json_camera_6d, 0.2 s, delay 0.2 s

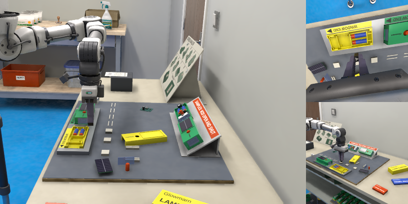R -210 53 1109, -5 94 33, -12 -34 93, 11. Base. Camera 1346, 5 -94 -33
{"arm": {"position": [-0.210, 0.053, 1.109], "rotation": [-0.991, -0.001, -0.133, -0.125, -0.335, 0.934], "gripper": 0.011}, "base": [0.000, 0.000, 0.000]}

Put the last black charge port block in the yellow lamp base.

{"arm": {"position": [-0.255, 0.051, 1.156], "rotation": [-0.997, -0.029, -0.078, -0.064, -0.336, 0.940], "gripper": 0.009}, "base": [0.000, 0.000, 0.000]}
